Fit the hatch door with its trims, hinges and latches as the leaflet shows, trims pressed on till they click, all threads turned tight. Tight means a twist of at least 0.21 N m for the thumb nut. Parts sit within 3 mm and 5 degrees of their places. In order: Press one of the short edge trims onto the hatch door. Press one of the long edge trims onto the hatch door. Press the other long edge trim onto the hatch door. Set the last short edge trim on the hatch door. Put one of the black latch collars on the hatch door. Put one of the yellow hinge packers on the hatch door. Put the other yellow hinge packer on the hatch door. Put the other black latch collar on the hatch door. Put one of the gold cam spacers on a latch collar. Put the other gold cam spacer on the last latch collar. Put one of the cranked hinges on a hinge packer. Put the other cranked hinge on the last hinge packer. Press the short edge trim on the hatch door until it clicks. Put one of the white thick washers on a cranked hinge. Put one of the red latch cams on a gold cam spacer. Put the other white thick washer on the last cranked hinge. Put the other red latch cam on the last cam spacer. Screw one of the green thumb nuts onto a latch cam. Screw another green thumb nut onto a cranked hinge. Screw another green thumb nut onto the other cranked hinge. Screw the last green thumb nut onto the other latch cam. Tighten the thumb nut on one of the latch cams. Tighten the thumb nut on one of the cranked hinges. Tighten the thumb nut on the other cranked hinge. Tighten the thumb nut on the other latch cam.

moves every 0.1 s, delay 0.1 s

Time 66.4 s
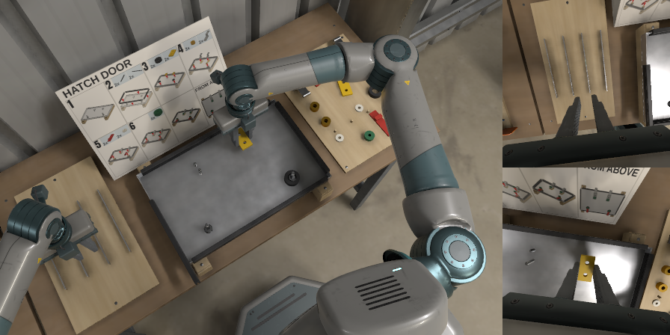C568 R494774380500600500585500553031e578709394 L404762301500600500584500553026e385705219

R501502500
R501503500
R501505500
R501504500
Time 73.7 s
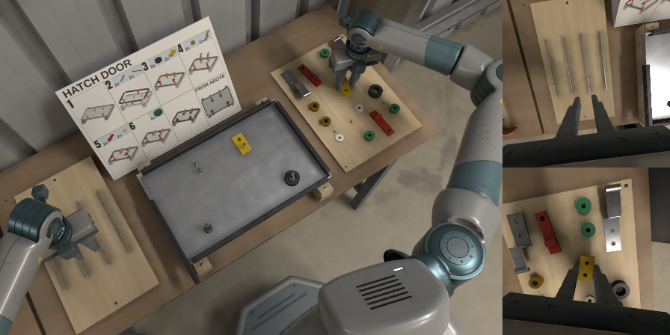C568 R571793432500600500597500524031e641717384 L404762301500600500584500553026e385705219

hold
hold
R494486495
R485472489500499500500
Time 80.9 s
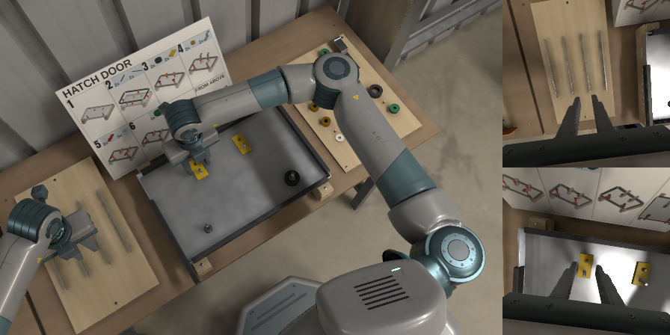C568 R465777362500600500584499554043e547712385 L404762301500600500585500553026e385705219

R554465527
R564475532
R568484535
R570490535500501500504
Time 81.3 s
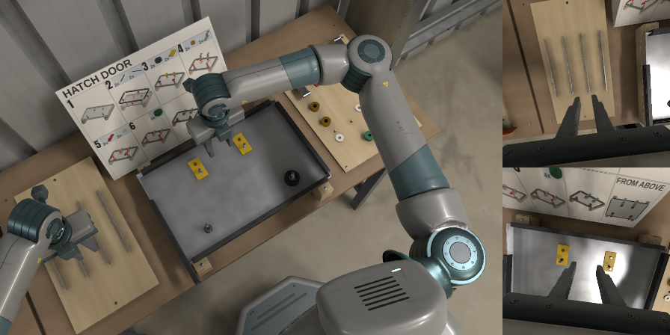C568 R486765373500600501584500554046e569704392 L404762301500600500585500553026e385705219

R570495535
R571497535500500499500
R571499535e570501502
R571501535499500499505
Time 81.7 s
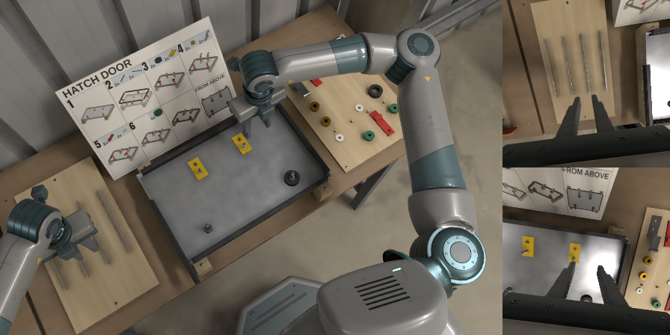C568 R510764385500600501584500554050e594704395 L404762301500600500584500553026e385705219

R571503535
R571504535
R570506535
R569507535500500500503
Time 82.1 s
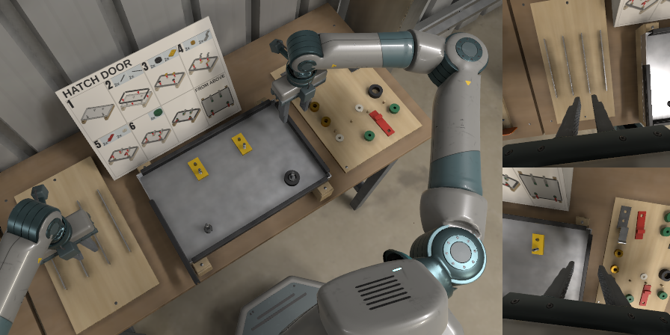C568 R535765397500600500585500553055e619707392 L404762301500600500584500553026e385705219

R569508535e559506481
R569509535e555504479
R570511534e550504478
R569513534501500499500e547507477
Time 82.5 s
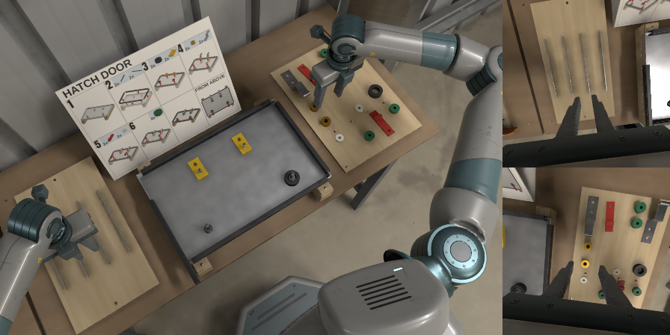C568 R559769410499600499585501553058e640708384 L404762301500600500584500553026e385705219

R568515534e542507477
R567518534e536506478
R562520531
R555522527
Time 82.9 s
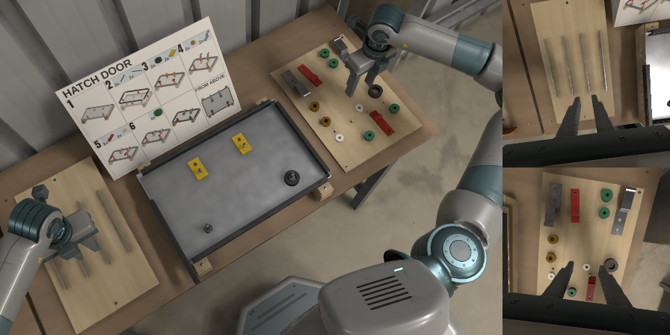C568 R582775422500600500585501553058e654711376 L404762301500600500584500553026e385705219

R542523520
R530523514
R516516507
R507508503
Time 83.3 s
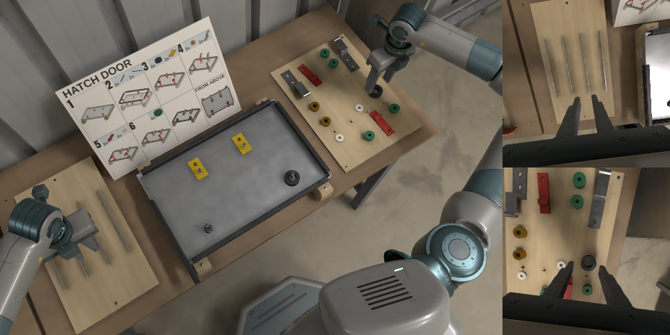C568 R594783428500600500585500553058e659713373 L405762302500600500584500553026e385705219

hold
hold
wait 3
R499499499
R498498498
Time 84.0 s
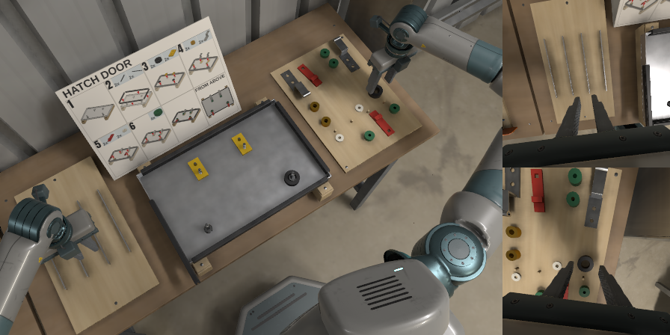C568 R594784428500600500585500553058e659713372 L404762302500600500585500553026e385705219

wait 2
R500499499
hold
R500501499
R500508499
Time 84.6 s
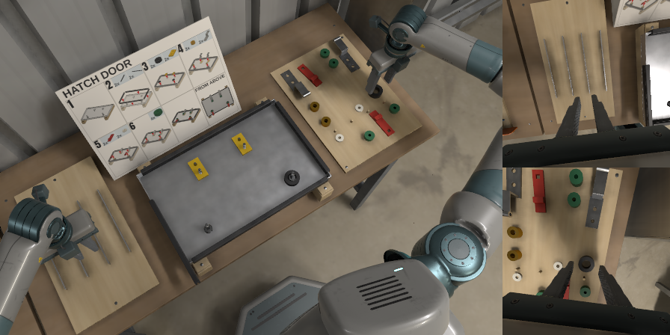C568 R594783428500600500585500553058e659713373 L404762302500600500585500553026e385705219

R500515499
R501519499
R500518499
R500514499
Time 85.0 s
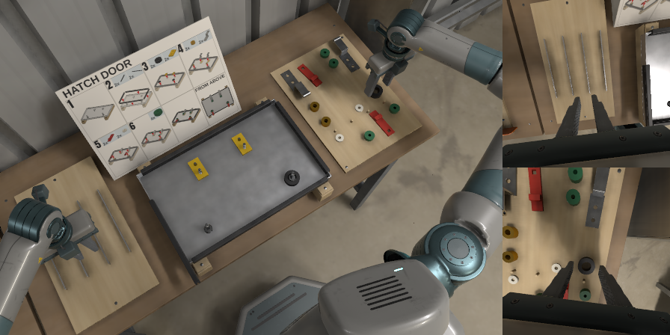C568 R594788428500600500585500553058e659714373 L404762302500600500584500553026e385705219

R500510499
R500505500
hold
R500500499
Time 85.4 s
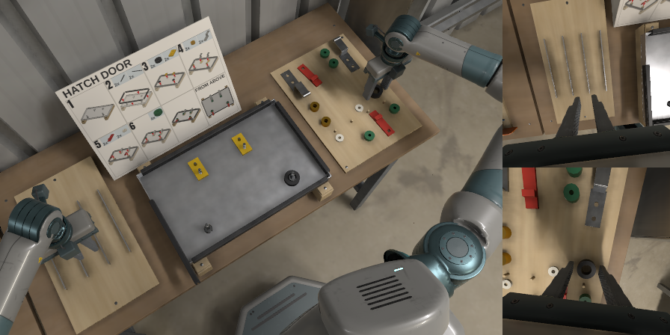C568 R594792428500600500585500553058e658716373 L404762302500600500584500553026e385705219

R500499499500500500460
R500499499500500500460
R500499499500500500460
R500499499500500500490
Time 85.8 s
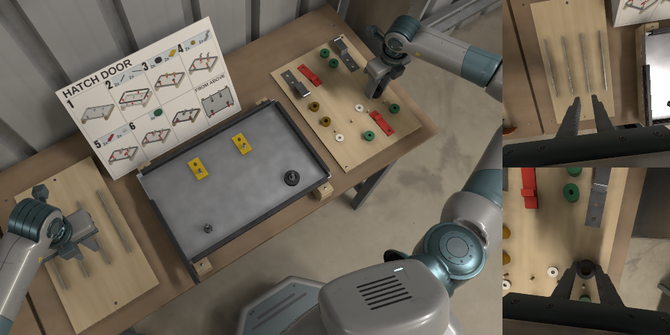C568 R594792428500600500585500553040e658716373 L404762302500600500584500553026e385705219

R500499499500500500490
R501499499500500500490
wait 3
R500499499
hold
hold
R491488491
R481477482
R465470468
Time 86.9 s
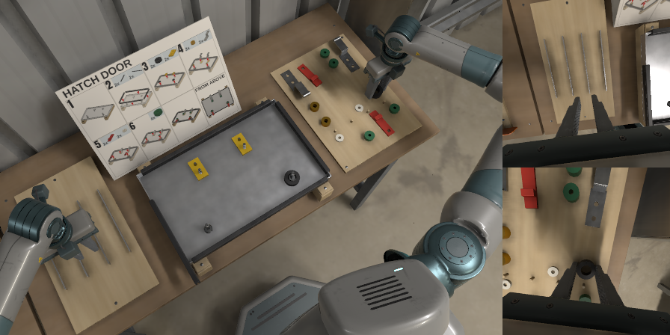C568 R592791427500600500585500553040e658715373 L405762302500600500584500553026e385705219

R454471457e486491511
R445474449
R442477446
R441481445
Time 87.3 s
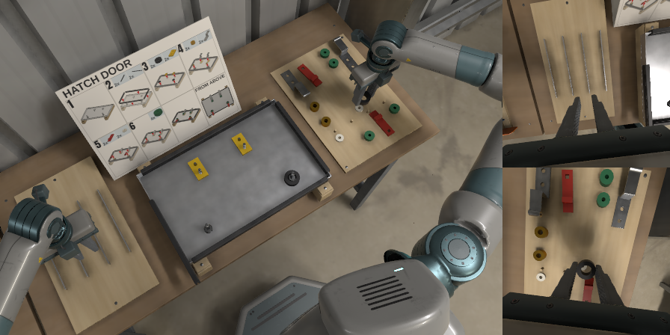C568 R579782415500600501585499553040e655713376 L404762301500600500584500553026e385705219

R441483445
R440484445e454495525
R440485444e447493525 Le500498501
R439486444e440492525
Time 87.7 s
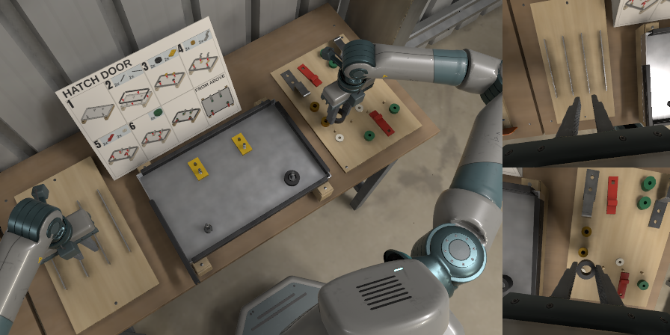C568 R558776396501600501585499553040e642712383 L404762302500600500584500553026e385705219

R440488444e434493523
R440488444e428492520
R440489444
R440490444
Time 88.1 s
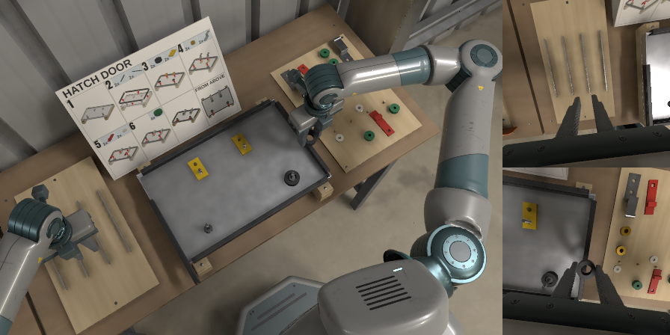C568 R537772377501600501585499553040e620708392 L404762301500600500584500553026e385705219

R440490444
R440491444
R440492444
R440493444e414493489
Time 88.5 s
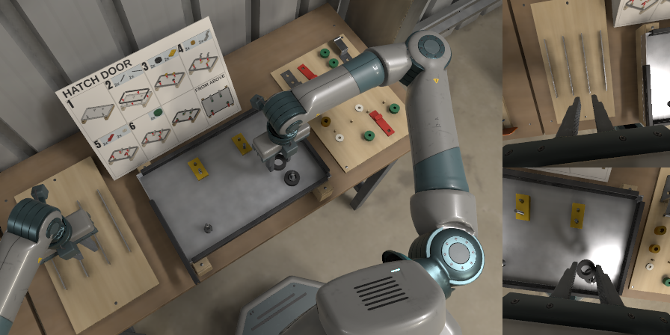C568 R512768356501600500585499553040e583705395 L404762301500600500584500553026e385706219

R440495444e416491483
R441496445
R443499446
R447500450
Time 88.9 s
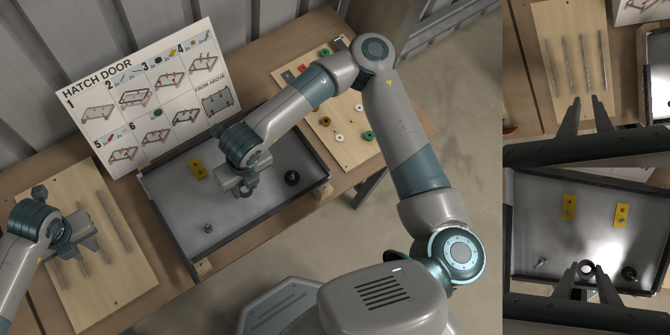C568 R491767336501600500585499553040e554702387 L404762301500600500584500553026e385705219

R453502456
R464505466
R475508476
R487507486
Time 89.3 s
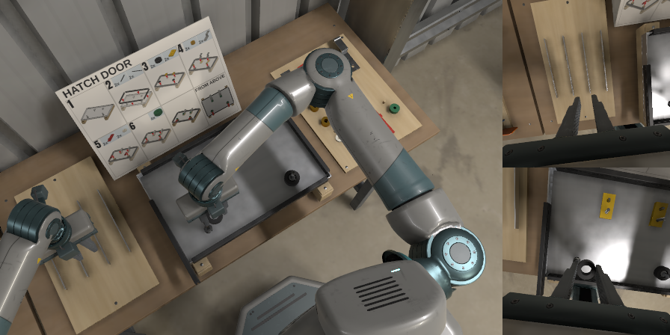C568 R475768322501600500585499553040e536703379 L404762301500600500584500553026e385704219

hold
hold
hold
hold
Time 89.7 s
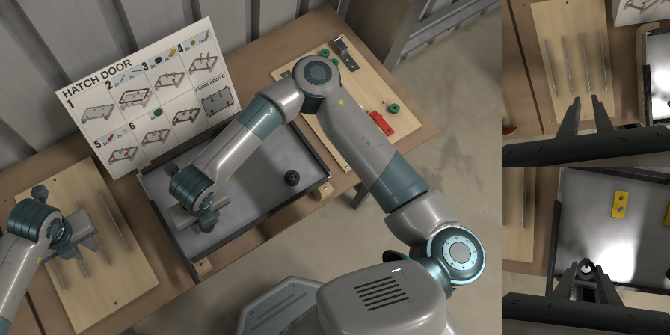C568 R473770320500600500585500553040e534704378 L404762301500600500585500553026e385704219

hold
R501499500
hold
R502499501
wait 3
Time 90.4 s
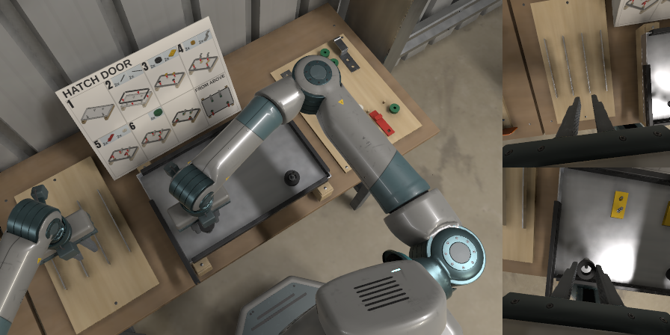C568 R473770320500600500585500553040e535704378 L404762301500600500584500553026e385704219

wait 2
R501502499
R501508499
R502515499
R502520500
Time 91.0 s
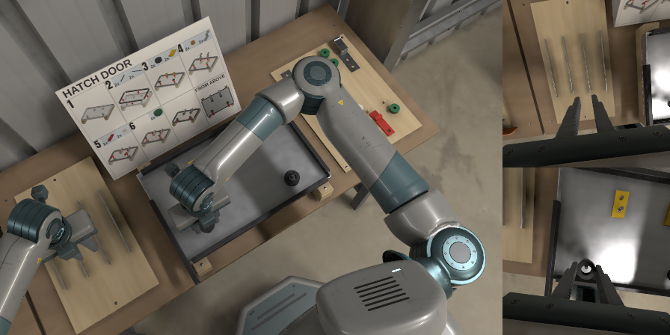C568 R473772320500600500585500553040e534706378 L404762301500600500584500553026e385705219

R502522500
R501522500
R501521499
R501516500
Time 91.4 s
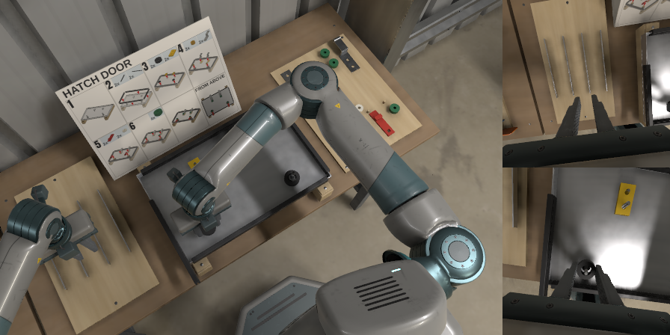C568 R473780320500600500585500553040e534711378 L404762301500600500584500553026e385704219

R502510499
R501504500
hold
hold
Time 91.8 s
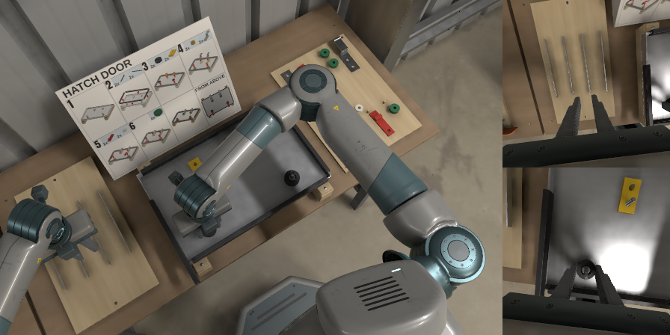C568 R473783320500600500585500553040e534713378 L404762301500600500585500553026e385704219

R501500500500500500513
hold
hold
hold
hold
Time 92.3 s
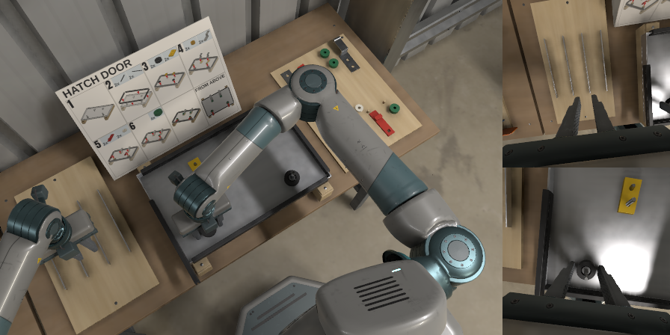C568 R473783320500600500585500553053e534713378 L404762301500600500584500553026e385705219

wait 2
R502483500
R504466502
R512450511
R524446522500500500497
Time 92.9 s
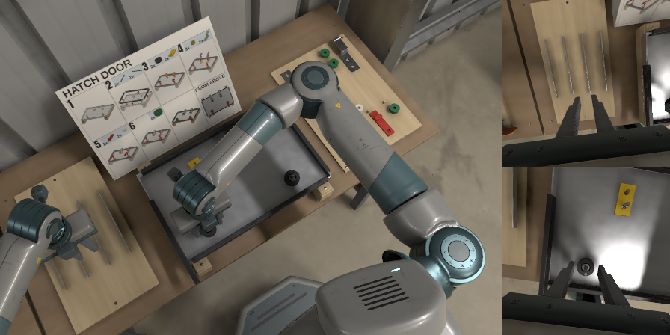C568 R473776320500600500585500553053e535710378 L404762301500600500585500553026e385704219

R537453536500500500497
R548465546e559479527
R554479552500500500500
R557488555
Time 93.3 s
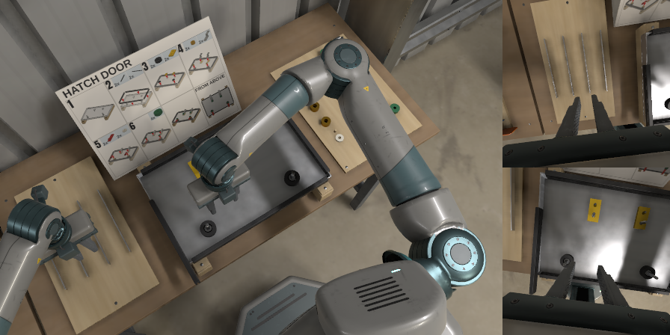C568 R488760335500600500585500553050e555699388 L404762301500600500585500553026e385704219

R557495555
R557500555500500499496
R557504555e578508512
R558508556
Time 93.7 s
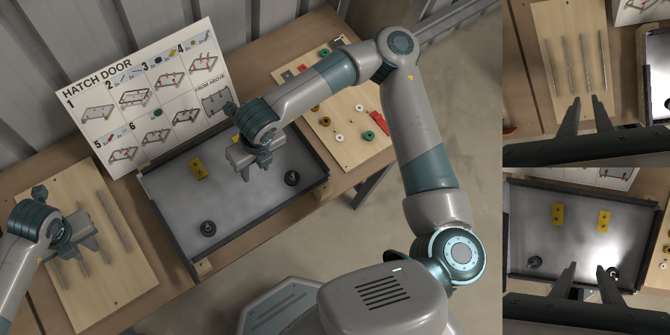C568 R505760352499600500584501554046e576700393 L404762301500600500584500553026e385704219

R558511556
R557513555
R556516555
R556518554501500500497
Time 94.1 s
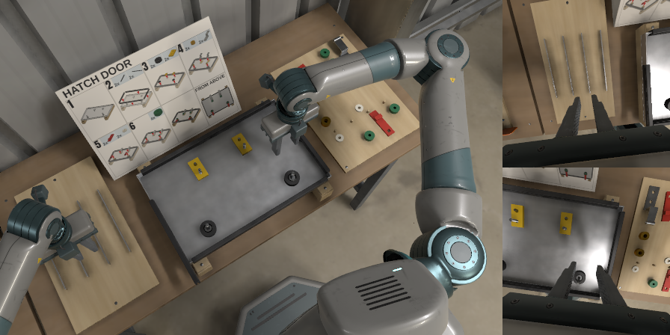C568 R527764374500600499584501554046e609706394 L404762301500600500584500553026e385704219

R555522554501500500497e563513486
R554525552e556513485
R550527548e547513484
R544529542e536513486
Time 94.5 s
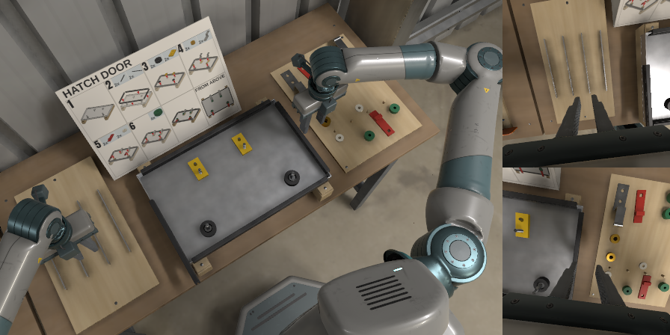C568 R546773393499600499584501554043e631711388 L404762301500600500584500553026e385704219

R533530532e527510489
R523528521e515509493
R512519511e506507497
Re502504499
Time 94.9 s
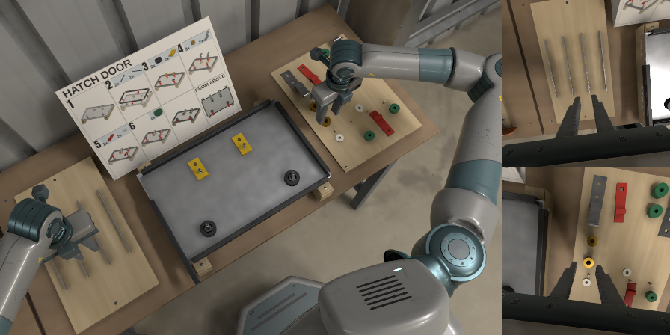C568 R555783402500600499584501554043e639714385 L404762302500600500584500553026e385705219

hold
hold
hold
hold
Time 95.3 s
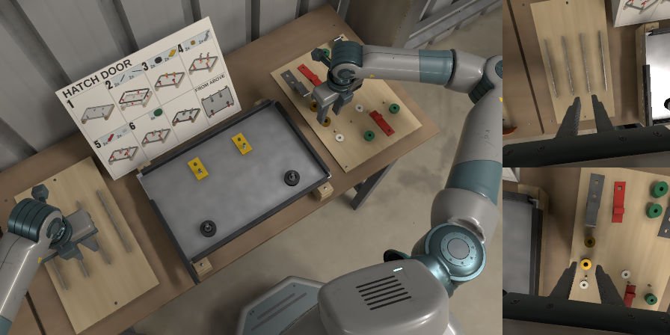C568 R555783402500600500584500554043e639715385 L404762301500600500585500553026e385704219

hold
R500499499
hold
R500499498
hold
R500499499
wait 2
R500507499
R500515499500501500500
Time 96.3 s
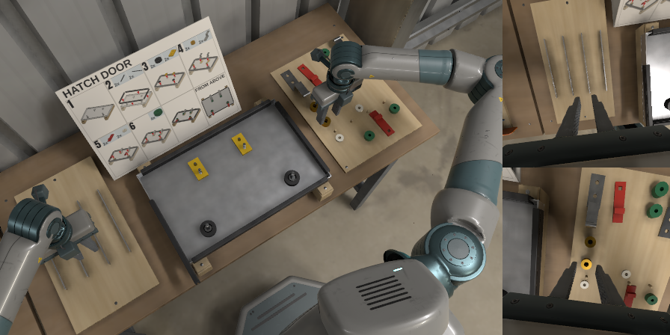C568 R555783402500600500584500554043e639715385 L404762301500600500584500553026e385704219

R501520499
R501519500
R501515499
R500511499
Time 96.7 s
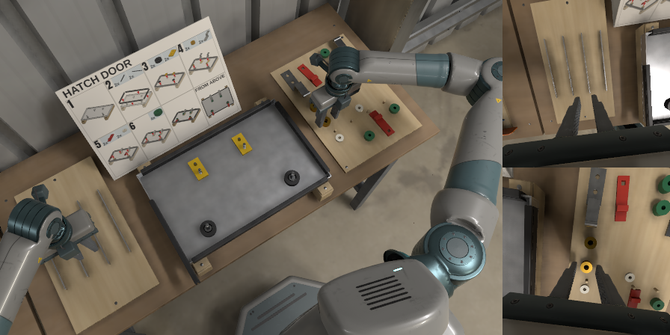C568 R555790402500600500585500553043e638718385 L404762301500600500584500553026e385705219

R500506499
hold
hold
R501499499500500500460
